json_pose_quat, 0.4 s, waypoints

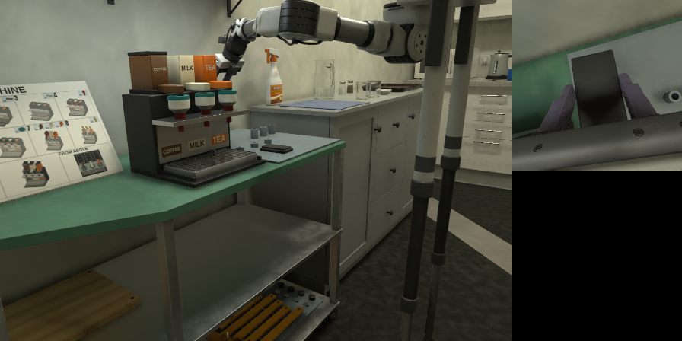R 859 138 1032, 64 -5 -77, -6 -100 1, 57. Base. Camera -131 1164 1103, 60 -75 -27, -79 -62 -3
{"arm": {"position": [0.859, 0.138, 1.032], "rotation": [0.015, 0.940, -0.028, 0.339], "gripper": 0.057}, "base": [0.000, 0.000, 0.000]}

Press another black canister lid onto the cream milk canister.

{"arm": {"position": [0.785, 0.208, 1.145], "rotation": [0.012, 0.940, -0.021, 0.341], "gripper": 0.047}}
